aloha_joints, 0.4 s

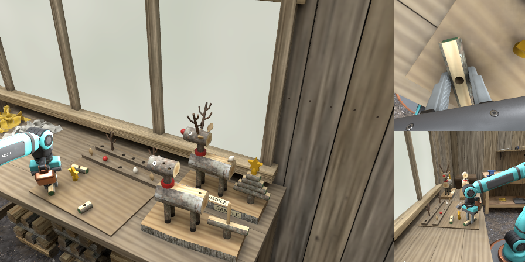R joints -18 -21 127 0 74 145, 415 118 28, 0 0 -100, 81 -59 0, 29. Base. Camera -168 -979 930, 73 47 -50, 55 -84 1
[-0.322, -0.359, 2.215, -0.004, 1.287, 2.524, 0.27, 0.000, 0.000, 0.000]

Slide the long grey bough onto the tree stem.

[-0.293, -0.369, 2.202, -0.001, 1.306, 2.489, 0.23, 0.000, 0.000, 0.000]
